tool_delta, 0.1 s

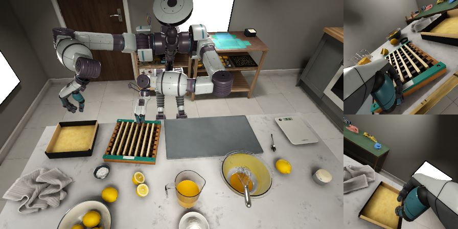R -477 655 717, 0 100 -1, -100 0 1, 15, tips 22 40 153, 30 75 154, 6 76 155. L -186 873 841, 0 100 0, 7 0 100, 0, tips 24 -50 132, 29 -63 134, 9 -56 79. Base. Camera 913, 0 70 72, 100 0 0

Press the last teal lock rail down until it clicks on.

R499500499t500500500i500500500m500499500 L500500487500500500500t503482490i502516490m500500500 B500500500
